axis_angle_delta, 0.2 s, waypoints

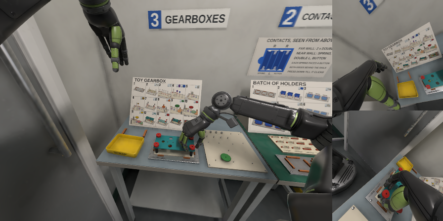R 389 -295 61, -3 -1 -100, 30 96 -2, 30, tips 15 24 124, 24 70 126, 6 69 125, -10 41 63, -22 39 56. L 515 -80 388, -1 0 -100, -94 33 1, 96, tips 15 12 123, 21 -106 124, 4 -106 125, -13 -107 122, -28 -104 102. Base. Camera 103 -41 446, 79 -37 -50, -42 -91 0

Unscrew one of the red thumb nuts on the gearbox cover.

right position: 0.0 0.0 0.0; rotation: -0.03 -0.02 -1.00 23.7; gripper: 3.1; thumb: 0.0 0.0 0.0; index: -0.1 0.0 0.0; middle: 0.0 0.0 0.0; ring: 0.0 0.0 0.1; little: 0.1 0.0 0.2
left position: 0.0 0.0 0.0
base: 0.0 0.0 0.0
